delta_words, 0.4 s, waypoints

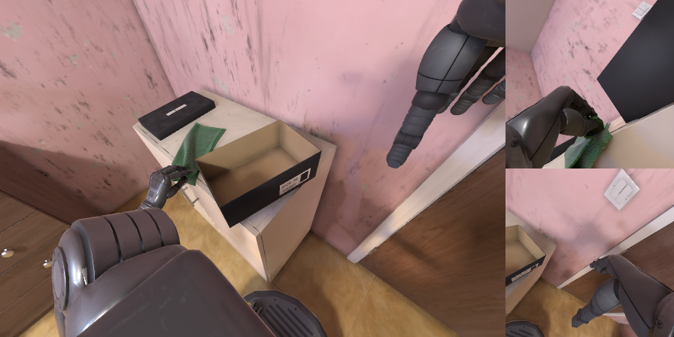R 166 141 167, 0 100 0, 68 0 73, 96, tips 15 -12 123, 21 106 124, 4 106 125, -13 107 122, -28 104 102. L -268 443 380, 46 34 82, -16 94 -30, 0, tips 15 -37 126, 22 -51 126, 4 -49 126, -12 -47 122, -28 -49 109. Camera 485, -8 76 65, 99 11 0

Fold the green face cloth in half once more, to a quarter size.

R right 0 tipaway 0 L left 9 down 18 near 2 tipaway 0t501483494i498509497m501506497r500500500l500499500
